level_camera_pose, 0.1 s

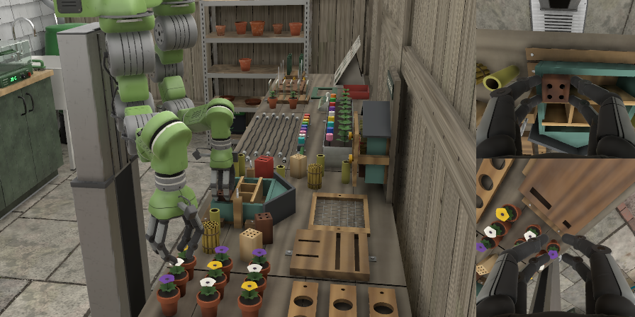R -142 563 962, 1 100 0, -83 1 -56, 20, tips 19 -18 147, 18 18 147, -18 18 146, -18 -18 147. L -64 680 1515, 1 100 0, 18 0 98, 44, tips 18 30 146, 18 -30 146, -18 -30 146, -18 30 147. Base. Camera 771, -1 35 94, 100 3 0
R464641491501600500417501444020t500500500i500500500m500500500r500500500 L484670629501600500518500598044t500500500i500500500m500500500r500500500 B500500500

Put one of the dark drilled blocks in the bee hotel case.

Rr500499500 L484670629501600500518500598050t500503500i500497500m500497500r500503500
